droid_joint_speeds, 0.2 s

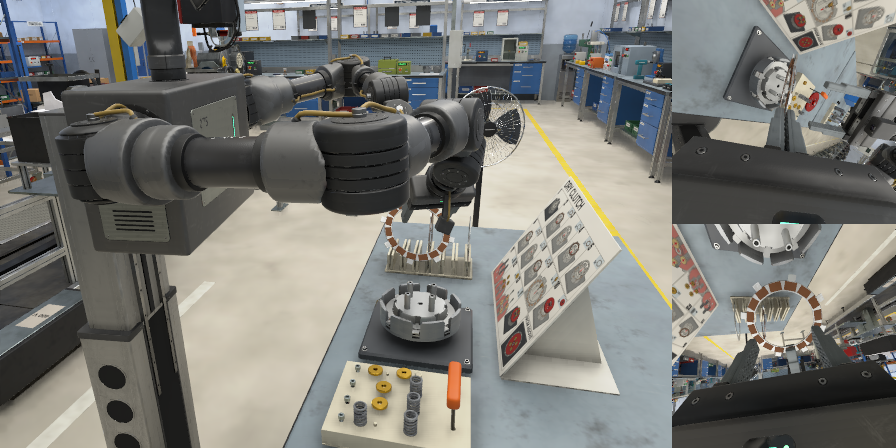R joints 94 18 -91 89 -50 27 66, 522 48 246, -20 68 -70, -96 -29 0, 74. L joints 103 53 -104 124 -38 5 1, 493 145 242, 20 -68 -71, 21 -68 71, 3. Torso joints 817. Base. Camera 493 -869 575, -15 92 -36, 99 15 -2

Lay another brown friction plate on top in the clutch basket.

[-0.19, -0.21, -0.04, -0.06, 0.10, -0.23, 0.00, 0.33, 0.00, 0.00, 0.00, 0.00, 0.00, 0.00, 0.00, 1.00, 0.000, 0.000, 0.000, 0.00]
